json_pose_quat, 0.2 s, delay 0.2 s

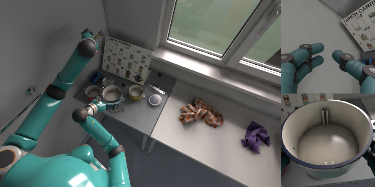R 482 58 245, 82 -15 -54, -18 -98 1, 108, tips 0 -64 147, 12 62 148, -12 60 148. L 663 219 505, 76 49 -43, -6 -62 -79, 13, tips 0 15 146, 12 -14 147, -12 -14 147. Base. Camera 135 -245 997, 51 16 -85, 36 -93 4
{"right": {"position": [0.482, 0.058, 0.245], "rotation": [0.046, 0.875, -0.078, 0.475], "gripper": 0.108, "thumb": [0.000, -0.064, 0.147], "index": [0.012, 0.062, 0.148], "middle": [-0.012, 0.060, 0.148]}, "left": {"position": [0.663, 0.219, 0.505], "rotation": [0.387, -0.822, 0.206, -0.365], "gripper": 0.013, "thumb": [0.000, 0.015, 0.146], "index": [0.012, -0.014, 0.147], "middle": [-0.012, -0.014, 0.147]}, "base": [0.000, 0.000, 0.000]}

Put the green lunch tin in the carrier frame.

{"right": {"position": [0.496, 0.098, 0.189], "rotation": [0.050, 0.873, -0.091, 0.477], "gripper": 0.093, "thumb": [0.000, -0.043, 0.148], "index": [0.012, 0.045, 0.150], "middle": [-0.012, 0.046, 0.149]}, "left": {"gripper": 0.012}}
